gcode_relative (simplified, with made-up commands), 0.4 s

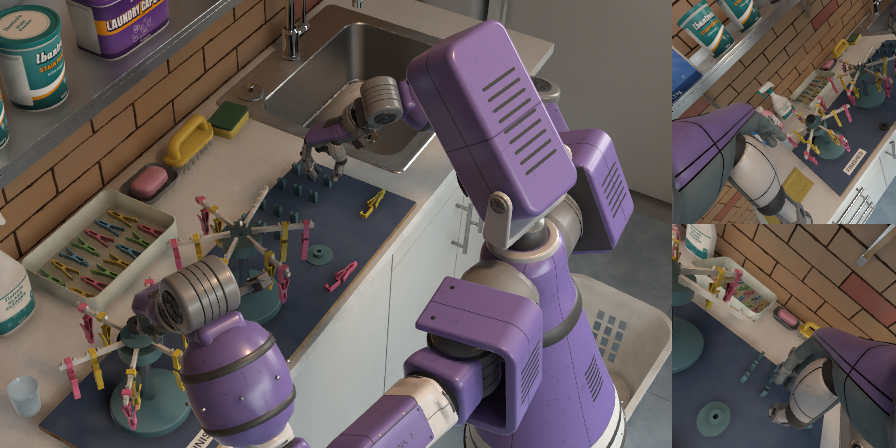R 478 -260 194, 0 0 -100, 100 5 0, 23, tips 15 28 124, 24 66 126, 7 65 125, -10 40 66. L 329 399 449, 0 0 -100, -92 39 0, 90, tips 15 6 124, 23 -99 125, 6 -99 125, -10 -40 66. Base. Camera -263 1072 1477, 35 -65 -68, -88 -48 1

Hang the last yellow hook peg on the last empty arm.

T1 G91 G1 X-17.4 Y-78.7 Z-51.2 A-0.2 B0.0 C-2.4 S19.8
T1 M100 (thumb) 0.0 0.2 0.1
T1 M100 (index) 0.0 -0.3 0.0
T1 M100 (middle) -0.1 -1.1 -0.5
T1 M100 (ring) 0.0 0.1 1.1
T2 G91 G1 X0.0 Y0.0 Z0.0 A0.0 B0.0 C0.0 S90.2
